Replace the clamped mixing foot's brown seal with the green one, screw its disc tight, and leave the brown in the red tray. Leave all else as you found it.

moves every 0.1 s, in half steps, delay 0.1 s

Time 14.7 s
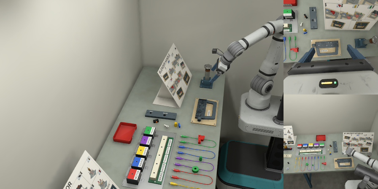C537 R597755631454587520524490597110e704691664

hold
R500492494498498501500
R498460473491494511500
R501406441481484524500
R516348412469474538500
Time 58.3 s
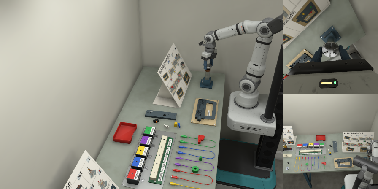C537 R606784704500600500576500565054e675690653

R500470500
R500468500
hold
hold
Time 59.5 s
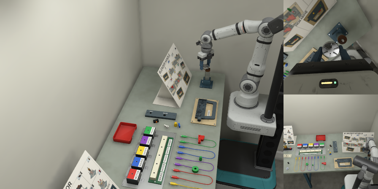C537 R596782691501600501584499554054e673689657

R466588458498520501500
R475598469498520501500
R482600479500520500500
R489592488500520500500
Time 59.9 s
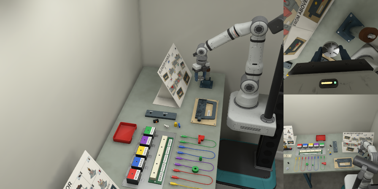C537 R589802683500600500591500541054e659689661

R493578492500516500500
R500556497501510502500
R502536499501506502500
R502524499
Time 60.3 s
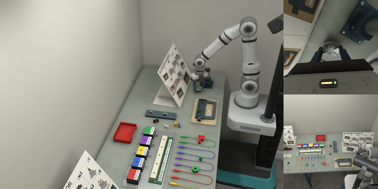C537 R588817682500600500595500532054e649691664

R500518500
hold
hold
R500502500499500498514
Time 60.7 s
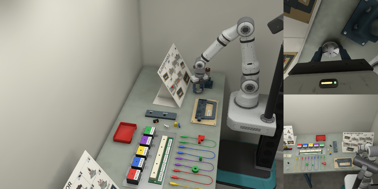C537 R588819682500600501595500531054e647691665

hold
R500500500
hold
hold
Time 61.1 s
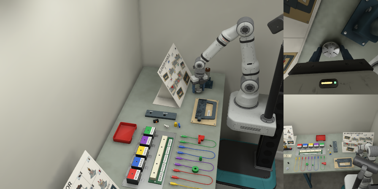C537 R588820682501600500595500531068e647691665

hold
hold
hold
R501482502501500502500
R501460502505502503500
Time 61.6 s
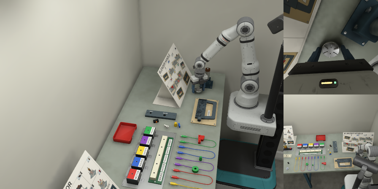C537 R588818682500600500595500531068e648691664

R504430507514504504500
R508410515525508505500
R515398527529510506500
R525396534531510508500
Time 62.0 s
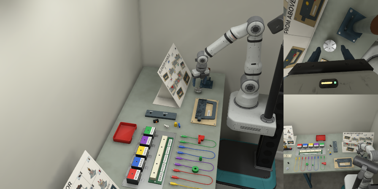C537 R590801685497599516597499526068e666689659

R535400546532510506500
R543410555532510506500
R554430567531510505500
R562456574531510505500
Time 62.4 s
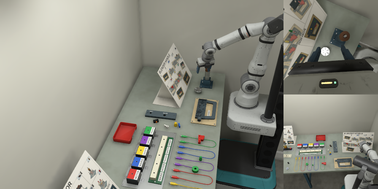C537 R598782696493592538598499519068e685691655

R551502562528510505500
R533540543525508505500
R514552522515504502500
R504542507
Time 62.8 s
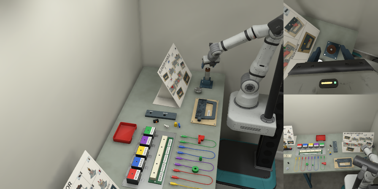C537 R606786706493584553599500513068e689691653

R503522500503500500500
R500508500
hold
hold
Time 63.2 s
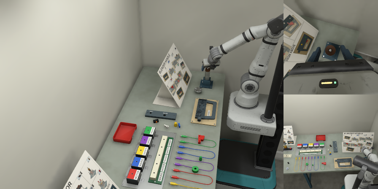C537 R606789706493584554599500513068e687691654

R499498498500500500460
R499496498500500500460
R499498498500500500460
R500500500500500500460
R500500500500500500460
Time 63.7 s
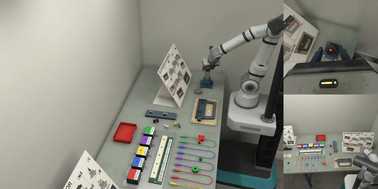C537 R606789706493584554599500513045e687691654

R500498500500500500460
hold
hold
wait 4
R500484500
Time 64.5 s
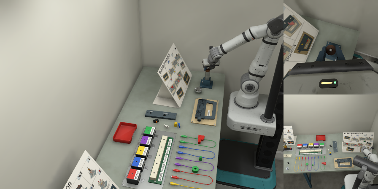C537 R606789706493584554599500513031e687691654

R500470500
R500458500
R500454500
R500442497
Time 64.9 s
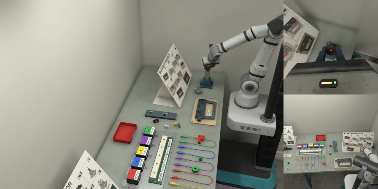C537 R606784706493584553599500513031e690692653

R499440496
R494444490500496500500
R481452485499490498500
R457458469500484500500
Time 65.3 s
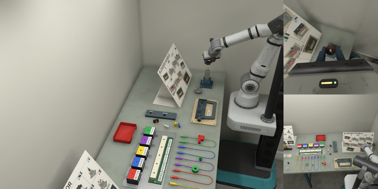C537 R604772704491584554599500517031e695693653

R437458449500478500500
R419462435500476500500
R412470430500476500500
R411480429500478500500
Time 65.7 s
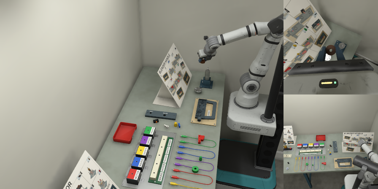C537 R589764692482583552595500533031e689691658

R410488427498478501500
R410494425498476501500
R410496425498476501500
R410500425500476500500
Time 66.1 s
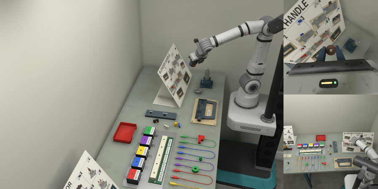C537 R570761676474584548588500548031e674689660

R409502426500476500500
R407506424498476501500
R409508423498476501500
R410510425498476501500
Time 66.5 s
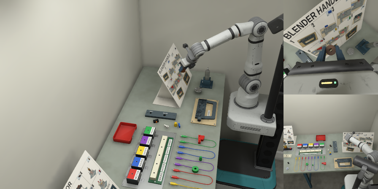C537 R551762659466584543578500562031e658690656

R410512425500474500500
R409514426500476500500
R410516427498476501500
R411518426498476501500
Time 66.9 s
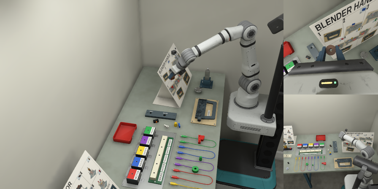C537 R532765643459584536566500575031e641693650

R411520426498476501500
R410522425500476500500
R411524426500476500500
R414526426498476501500
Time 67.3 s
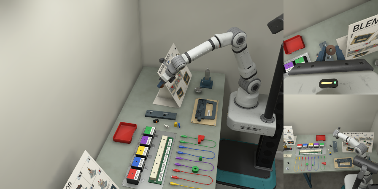C537 R513769627454584529552499585031e625700643

R414530426498476501500
R414532429500476503500
R414534429500476503500
R414538429498476501500
